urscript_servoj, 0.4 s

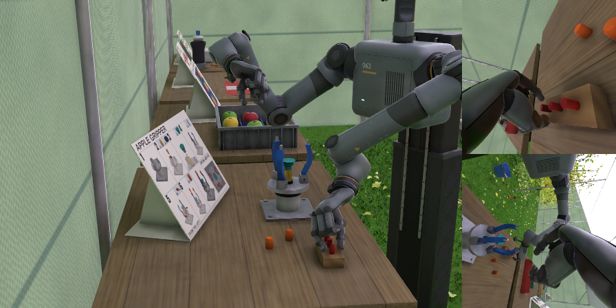R joints 30 36 11 115 107 -100 -85, 515 -155 1176, 47 57 -68, -64 75 18, 16, tips 16 24 123, 26 69 125, 6 44 75, -13 40 66. L joints 86 64 -109 105 -153 66 -99, 592 284 904, 19 50 -85, -98 2 -20, 16, tips 17 -24 124, 26 -69 125, 6 -44 75, -13 -40 67. Torso joints 702. Base. Camera 1458 1175 1510, -52 -80 -29, -83 55 -2
servoj([0.5294, 0.6243, 0.1968, 2.0036, 1.8761, -1.7377, -1.4923]) # right
rq_move(212) # right
set_thumb([0.016, 0.024, 0.123]) # right
set_index([0.026, 0.069, 0.125]) # right
set_middle([0.006, 0.044, 0.075]) # right
set_ring([-0.013, 0.040, 0.066]) # right
servoj([1.4965, 1.1132, -1.8962, 1.8261, -2.6652, 1.1553, -1.7320]) # left
rq_move(212) # left
set_thumb([0.017, -0.024, 0.124]) # left
set_index([0.026, -0.069, 0.125]) # left
set_middle([0.006, -0.044, 0.075]) # left
set_ring([-0.013, -0.040, 0.067]) # left
set_torso([0.702])
set_base([0.000, 0.000, 0.0000])

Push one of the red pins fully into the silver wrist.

rq_move(213) # right
servoj([1.4891, 1.1063, -1.8971, 1.8195, -2.6728, 1.1535, -1.7247]) # left
rq_move(225) # left
set_thumb([0.017, -0.029, 0.124]) # left
set_index([0.026, -0.066, 0.125]) # left
set_base([0.000, 0.000, -0.0001])
